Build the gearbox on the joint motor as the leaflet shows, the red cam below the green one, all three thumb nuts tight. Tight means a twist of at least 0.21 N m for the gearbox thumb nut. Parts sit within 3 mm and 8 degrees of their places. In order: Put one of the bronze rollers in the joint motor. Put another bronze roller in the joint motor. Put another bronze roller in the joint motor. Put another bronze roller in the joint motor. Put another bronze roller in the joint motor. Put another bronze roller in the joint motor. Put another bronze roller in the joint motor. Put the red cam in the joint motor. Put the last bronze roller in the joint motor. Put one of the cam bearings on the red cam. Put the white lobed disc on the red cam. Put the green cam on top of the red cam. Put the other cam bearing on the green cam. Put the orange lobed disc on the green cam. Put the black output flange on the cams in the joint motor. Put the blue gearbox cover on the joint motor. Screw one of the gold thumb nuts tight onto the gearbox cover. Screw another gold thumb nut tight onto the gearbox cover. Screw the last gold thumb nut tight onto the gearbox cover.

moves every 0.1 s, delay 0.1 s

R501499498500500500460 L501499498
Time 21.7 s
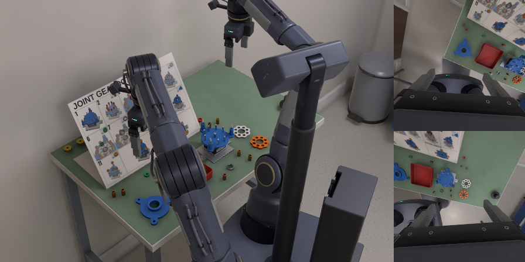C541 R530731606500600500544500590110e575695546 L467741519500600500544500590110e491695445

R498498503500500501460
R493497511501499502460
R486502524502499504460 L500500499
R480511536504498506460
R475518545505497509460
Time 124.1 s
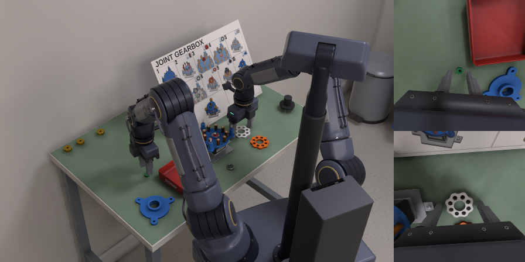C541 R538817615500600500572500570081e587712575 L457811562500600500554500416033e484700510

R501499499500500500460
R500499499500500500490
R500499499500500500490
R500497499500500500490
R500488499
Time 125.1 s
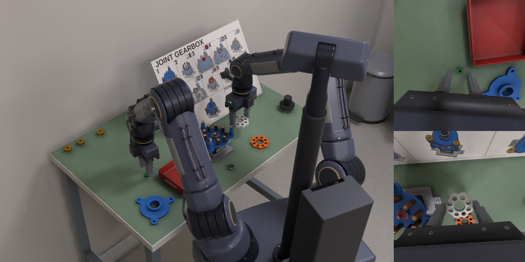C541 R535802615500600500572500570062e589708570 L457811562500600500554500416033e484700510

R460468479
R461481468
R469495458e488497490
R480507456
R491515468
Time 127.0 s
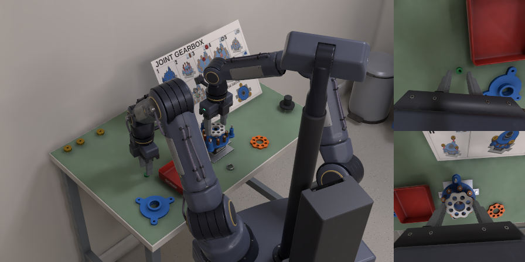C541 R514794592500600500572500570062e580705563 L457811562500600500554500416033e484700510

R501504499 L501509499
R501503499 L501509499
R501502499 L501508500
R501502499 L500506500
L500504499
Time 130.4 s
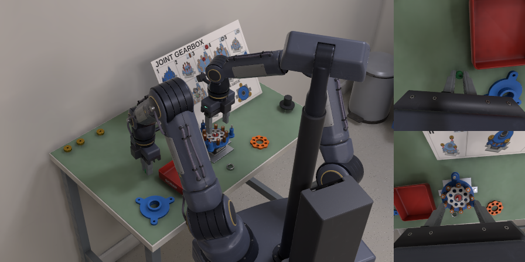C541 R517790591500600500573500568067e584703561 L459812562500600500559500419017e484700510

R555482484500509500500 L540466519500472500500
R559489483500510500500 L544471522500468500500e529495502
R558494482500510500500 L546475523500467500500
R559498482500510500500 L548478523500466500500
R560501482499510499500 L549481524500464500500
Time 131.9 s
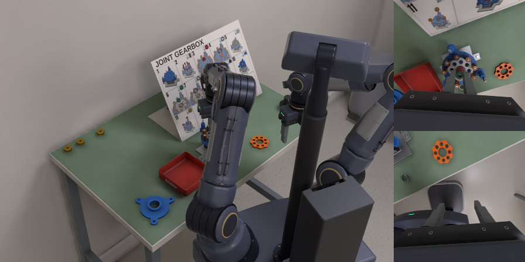C541 R577788575500600500591500541067e631697529 L514796592500600500594500534017e523703522

hold
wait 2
R499500499
L499500498
R499499498
L499499499
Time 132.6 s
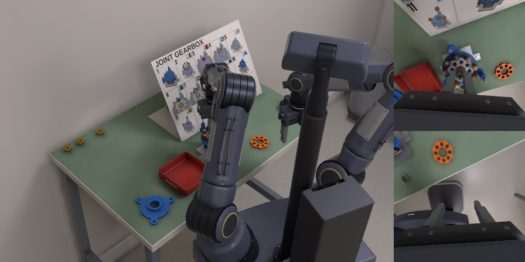C541 R577788575500600500591500541067e631697529 L514796591500600500594500534017e523703522

hold
hold
L500501499501502500500
L500503499501505500500
L499504499
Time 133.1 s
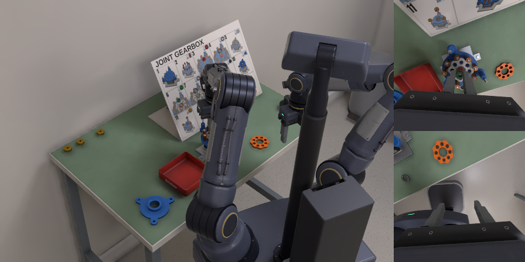C541 R577788575500600500591500541067e631697529 L513796592500600500595500532017e523703522

L499504499
L500505499
L500505499
L499505499
hold
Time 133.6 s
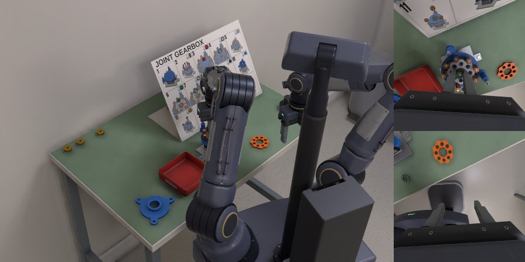C541 R577788575500600500591500541067e631697529 L513799592500600500596500529017e523703523

L500501499
hold
hold
L500500499500500500510
L500500499500500500506
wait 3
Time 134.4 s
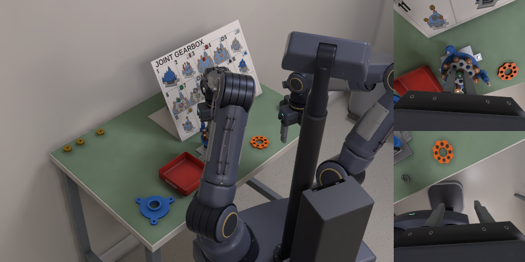C541 R577788575500600500591500541067e631697529 L513800592500600500596500529017e523703523

hold
R500499499500500500474 L499494498
L499487498
R495498499500499500500 L497477496
R487495498500498500500 L493468490
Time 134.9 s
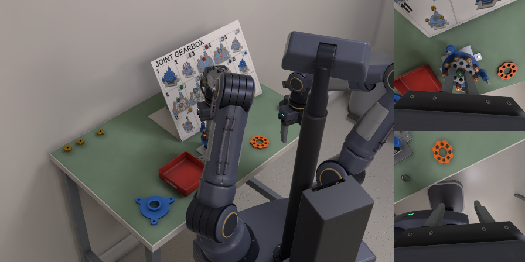C541 R577788575500600500591500541067e631697529 L513797591500600500596500529023e522703522

R473497497500495500500 L484467478500501500540
R458505495500492500500 L473476463
R446514495500490500500 L465488453500501500500
R444520495500488500500 L463500450500501500500e473487460
R445524495500487500500 L463508450499502500500e473490463
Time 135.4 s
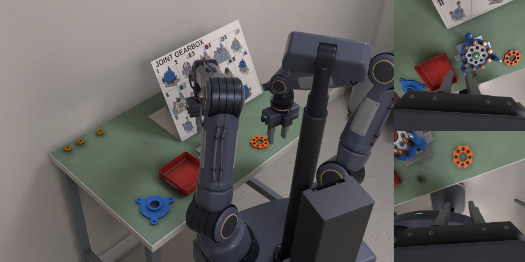C541 R560790573500600500586500551041e620695539 L503785577500600501596500528035e513695506

R447526495501486501500 L464514450e471494465
R449529496501487501500 L463518449e468497465
R455529496500489501500 L465520451500501500500e468500466
R466527497500492501500 L466522453500502500500
R478523498500495501500 L466525453
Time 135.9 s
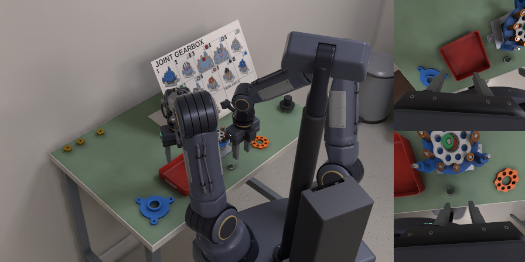C541 R532804571501600500572500569041e593698555 L484792551501600501597499526063e497692486

R489516499 L468526455499501501500
R496508499 L471528459
L477526467500501501500
L485522478
L492514489
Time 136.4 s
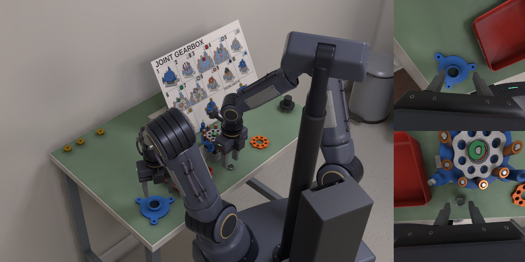C541 R526812570500600500569500572041e584702558 L468807529501600501597499524063e485695474

L497507495
R501499500
hold
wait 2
L501499500
R502500500 L502499501
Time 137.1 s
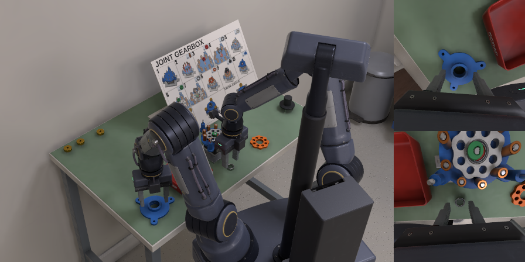C541 R526811570500600500569500572041e584701558 L466811526500600500597500524063e486694478

hold
L502499500
hold
hold
R501502499
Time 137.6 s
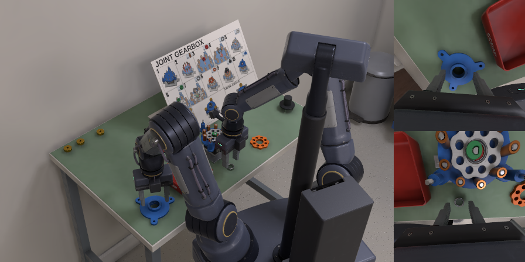C541 R526812570500600500569500572041e584701558 L466811527500600500597500524063e487694478

R501506499
R501509499
R501509499
R501508499
R501506499
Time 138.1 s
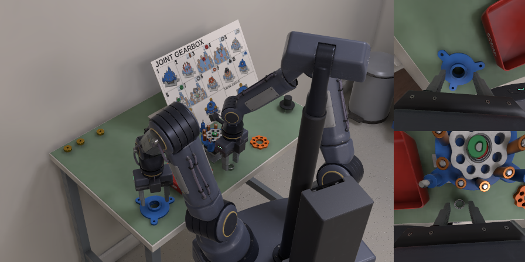C541 R526815570500600500569500572041e582702559 L466811527500600500597500524063e487694478

R501504499
R501502500500499500460
hold
hold
hold
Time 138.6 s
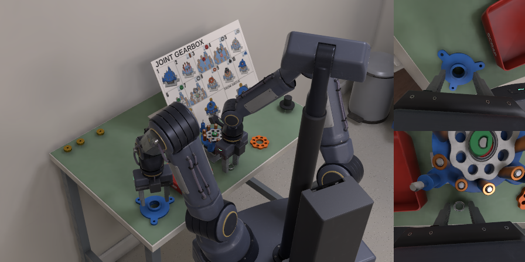C541 R526817570500600500569500573039e581703560 L466811527500600500597500524063e487694478

hold
hold
R500498499
R500490499
R500478500
R498462504501499500500
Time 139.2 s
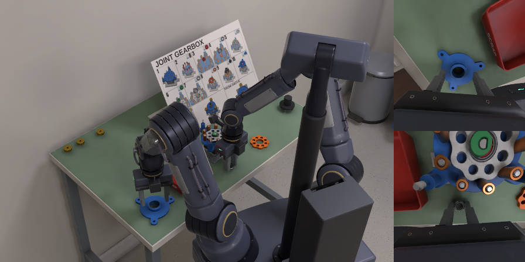C541 R526816570500600500569500573025e582703559 L466811527500600500597500524063e487694478

R495452509500498500500
R491448516500497500500
R487453523500497500500
R482463530500497500500
R480477534
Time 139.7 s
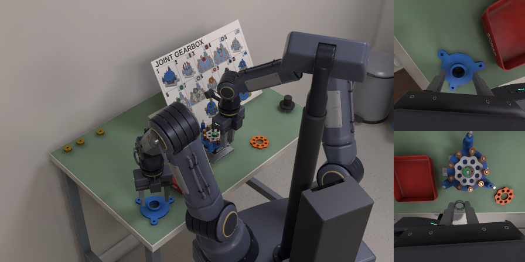C541 R522792577500600500566500575025e590699556 L467811527500600500597500524063e487694478

R482499532500498499500
R486515526
R492522515
R497521506
R500513500500499501500
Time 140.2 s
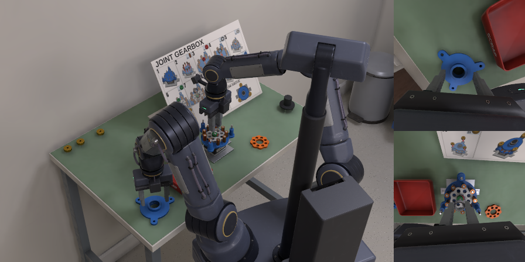C541 R513792591501600500564500577025e581705563 L466811527500600500597500524063e487694478

hold
R501499499
hold
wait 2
R501501500
R501503500501501500500
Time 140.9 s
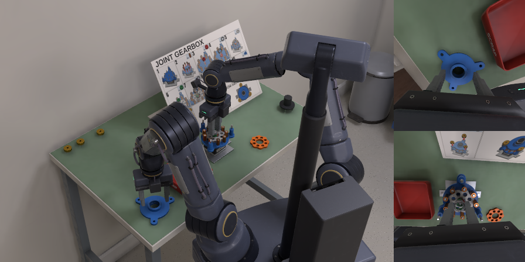C541 R513796591500600500563500578025e580706564 L466811527500600500597500524063e487694478

R501504499
R501504499
R502505499
R502506500
R501504500
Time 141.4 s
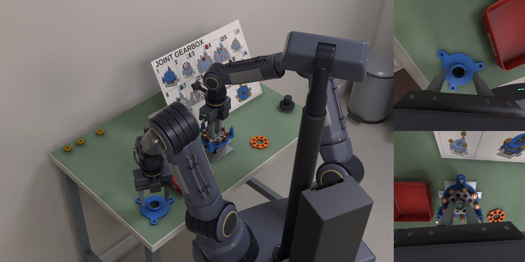C541 R514798591500600500563500577025e579706564 L466811527500600500597500524063e487694478

R501502500
hold
R501500499
hold
hold
R501500499500500500510
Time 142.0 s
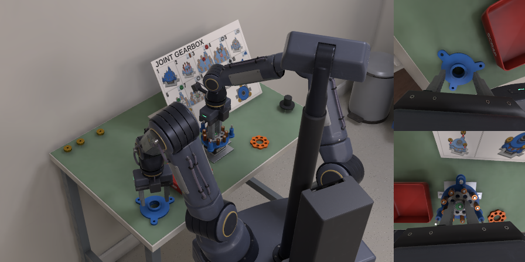C541 R514799592500600500564500577025e579707565 L466811527500600500597500524063e487694478

R501500499500500500505
hold
hold
R500495500
R501488499
R504479498500501500500
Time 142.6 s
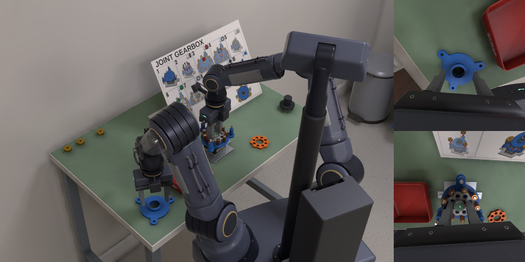C541 R514799592500600500564500577030e579707565 L466811527500600500597500524063e487694478

R509472495500503500500
R521473492500507500540
R537480490500510500540
R549493494500512500540
R555507502500514500540
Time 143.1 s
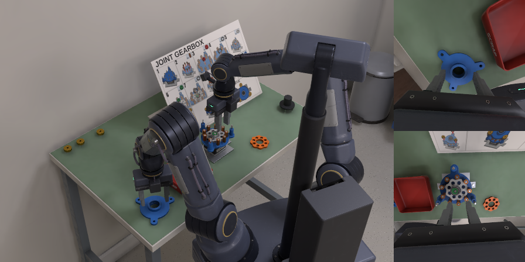C541 R522787589500600501570500571030e589701559 L466811527500600500597500524063e487694478

R554519511499516500536
R549527519499517500500
R542534523500516500500
R530538522500512500500
R519537516500509499500
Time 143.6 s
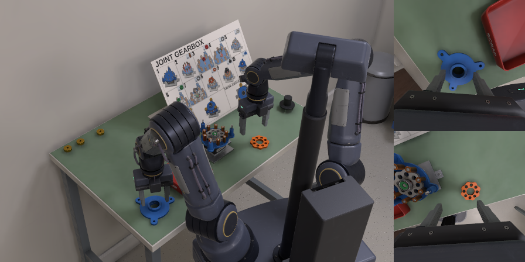C541 R548798596499600500587500549080e603699557 L467811527500600500597500524063e487694478

R510529509501506499500
R504518503501503500500
R502508500
hold
hold
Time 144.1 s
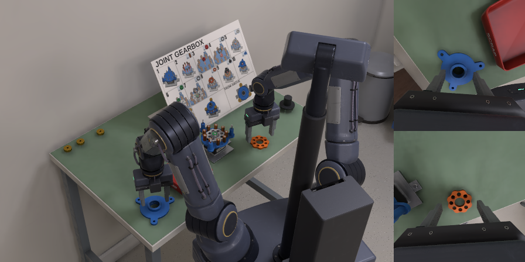C541 R553812601500600500592500540080e599702563 L467811527500600500597500524063e487694478

hold
R500503499
R500508499
R501511499
R501510499
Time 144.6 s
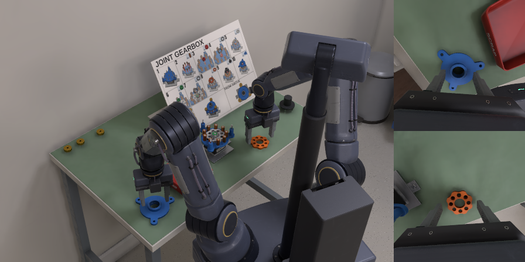C541 R553814601500600500592500540080e599702563 L467811527500600500597500524063e487694478

R500507499500501500500
R500504499500501500460
R500502500500500500460
R501500500500500500460
hold
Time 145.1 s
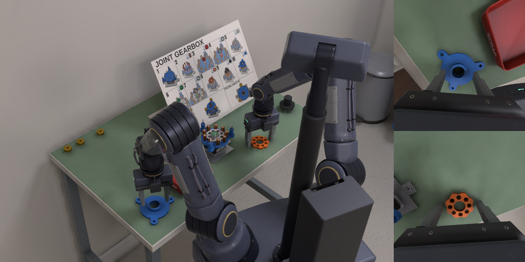C541 R553817601500600500592500539079e597704565 L467811527500600500597500524063e487694478

R500499499500500500460
R500499499500500500490
R500498499500500500490
R500489499500500500490
R500477499
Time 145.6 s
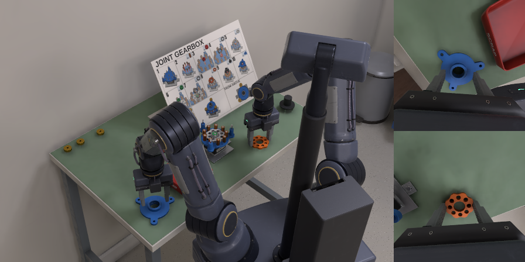C541 R553816601500600500592500539062e597704565 L467811527500600500597500524063e487694478

R497462498
R493451497
R484447496
R476451494500501500500
R465459492
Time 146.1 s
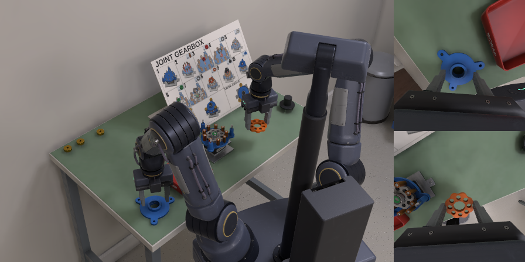C541 R548794600500600500592500539062e602699557 L467811527500600500597500524063e487694478

R456471489
R449486488500501500500
R447500488
R451512488
R459520490
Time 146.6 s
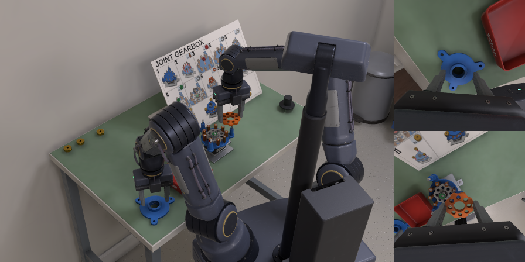C541 R524785594501600500593499537062e590700557 L466811527500600500597500524063e487694478

R473522493
R486520496
R497512498
hold
hold
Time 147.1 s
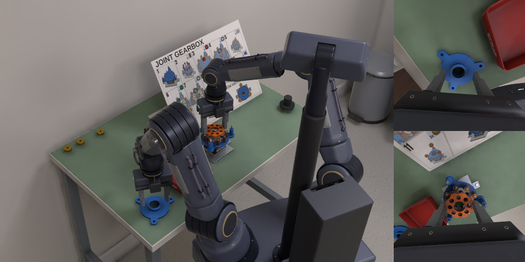C541 R513794591500600500593500537062e578704560 L466811527500600500597500524063e487694478

R501499500
hold
R501501500
R501503501500501500500
R501504501
R501503500
R501502499
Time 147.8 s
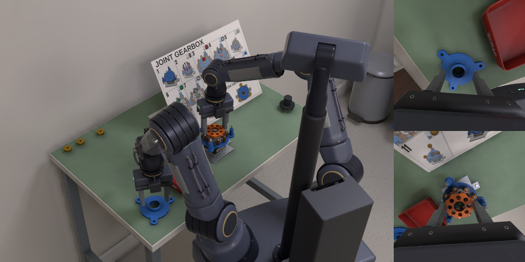C541 R513795592500600500593500536062e578705561 L466811527500600500597500524063e487694478

R501501499
hold
hold
R501496500
R501492500
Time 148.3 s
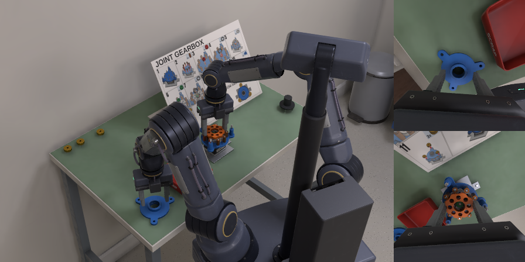C541 R513796592500600500593500536062e578705561 L466811527500600500597500524063e487694478

R501492499
hold
hold
hold
R501502499
R501504499
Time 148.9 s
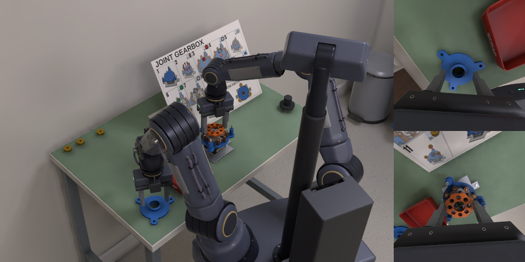C541 R513794592500600500593500537062e579704561 L466811527500600500597500524063e487694478

R501504500
R501503500
R501503499
R501502499
hold
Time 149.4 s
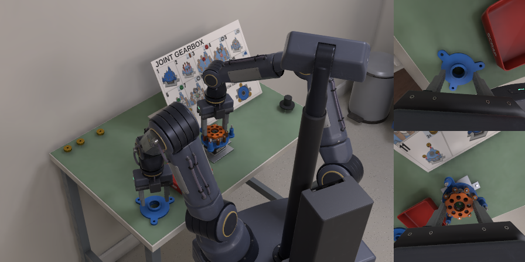C541 R513796592500600500593500536062e578705561 L466811527500600500597500524063e487694478

hold
R501499499500500501510
R501499499500500501505
hold
hold
hold
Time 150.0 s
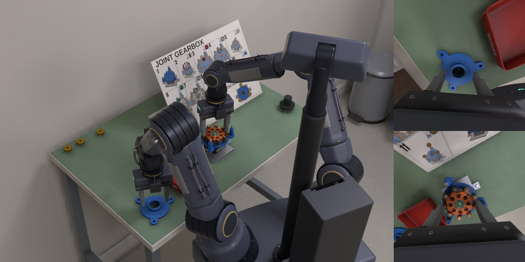C541 R513796592499600500593500536072e578705561 L466811527500600500597500524063e487694478

R501498500
R501497500
hold
hold
R500499499
hold
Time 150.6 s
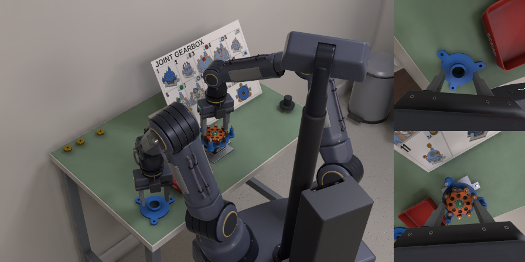C541 R514796592499600500593500536067e578705561 L466811527500600500597500524063e487694478

R501498500
R505490502
R510481506500500500481
R523477517
R536479528
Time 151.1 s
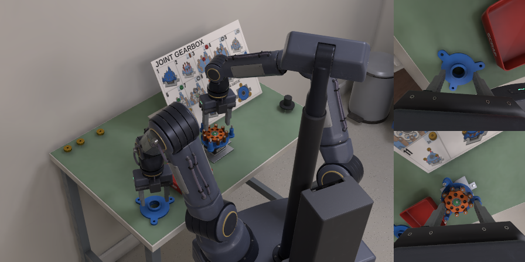C541 R516790594499600500593501537067e581704560 L466811527500600500597500524063e487694478

R545484536500501500500
R548490537
R548495537500502499500
R549499539
R549502539500501500500
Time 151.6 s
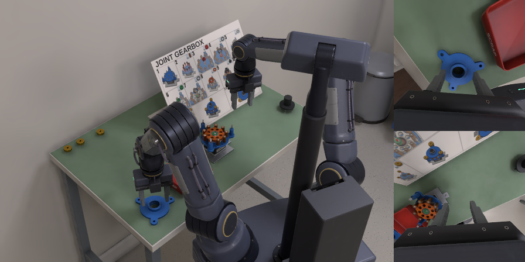C541 R540785614500600500594500535048e594702562 L466811527500600500597500524063e487694478

R548504538500501500500
R549506538
R547509537501502500500
R546512536
R546515536
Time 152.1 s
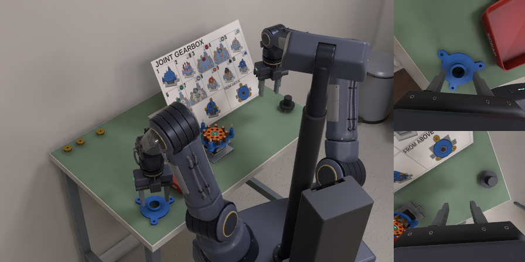C541 R565788635499600500595501532048e602706569 L467811527500600500597500524063e487694478

R541519533500501499500
R536523528
R524523518
R513520509
R505512503
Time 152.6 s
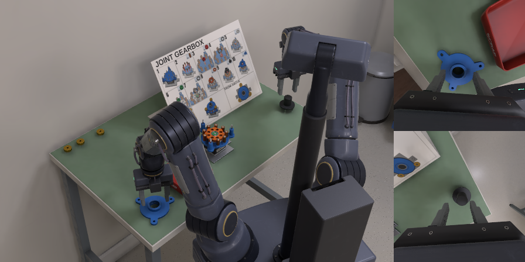C541 R582799649500600499595500531048e605714579 L467811527500600500597500524063e487694478

hold
hold
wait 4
R500499498
hold
hold
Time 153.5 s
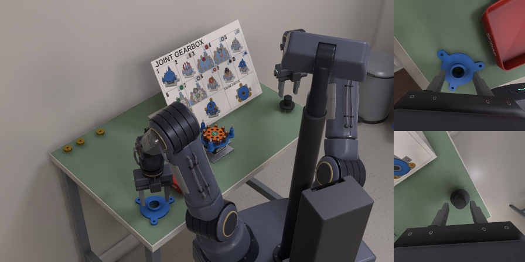C541 R583801650500600500595500531048e605715580 L467811527500600500597500524063e487694478

hold
R501503499
R502508498
R502511498
R501511499
R501510499
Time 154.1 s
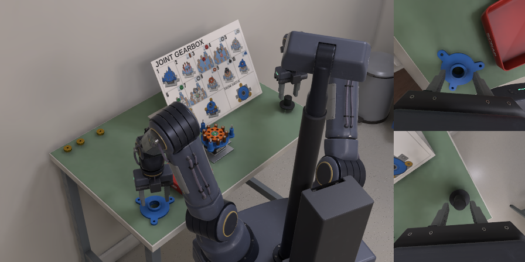C541 R583804649500600500595500531048e605716581 L467811527500600500597500524063e487694478

R500507499
R500505499
R500503499500500501460
R500501499500500501460
R500499500501500500460
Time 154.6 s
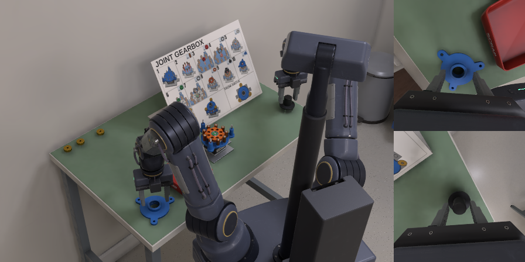C541 R583808649500600500595500531048e605717582 L467811527500600500597500524063e487694478

hold
R500499499500500500460
hold
R500497499
R499489498
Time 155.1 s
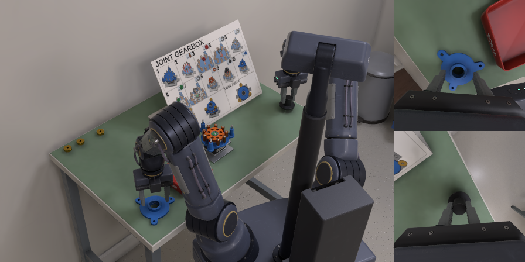C541 R583808649500600500595500531029e605717582 L467811527500600500597500524063e487694478

R497478497
R489466490
R480458483
R471460475
R464464470
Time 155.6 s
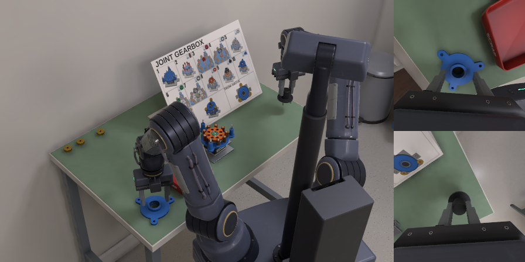C541 R579796646500600500595500531029e605711576 L467811527500600500597500524063e487694478

R460471466
R458476465
R457481464
R456484464
R456487464
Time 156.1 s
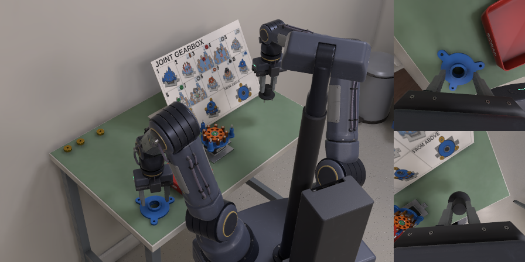C541 R558781628500600500595500531029e601703565 L467811527500600500597500524063e487694478

R455489462
R454492461
R454495462
R455500463500501500500
R456503464
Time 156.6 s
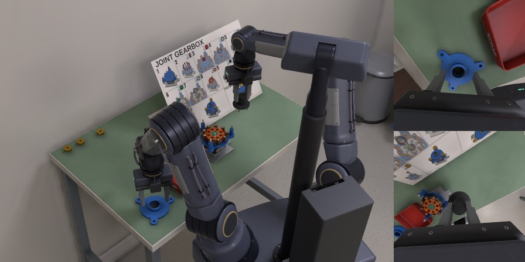C541 R534776608500600500595500531029e593701560 L466811527500600500597500524063e487694478

R460510467
R467515472
R479519481
R490519490e492505505
R497512497
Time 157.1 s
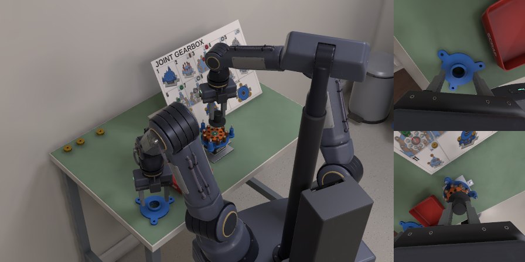C541 R515782592500600500595499530029e581702558 L466811527500600500597500524063e487694478

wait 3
R501499499
hold
R502499499
hold
hold
